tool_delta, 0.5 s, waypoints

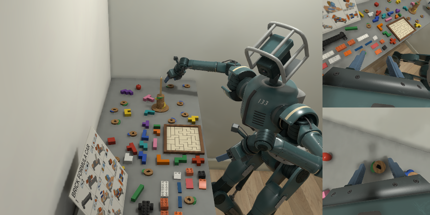R 97 1081 2236, -35 79 51, 83 0 56, 66. L 276 877 1162, -49 71 51, 72 0 70, 62. Base. Camera 1135, 2 50 87, 100 -3 0

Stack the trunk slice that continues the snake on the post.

R476500530 B500500500
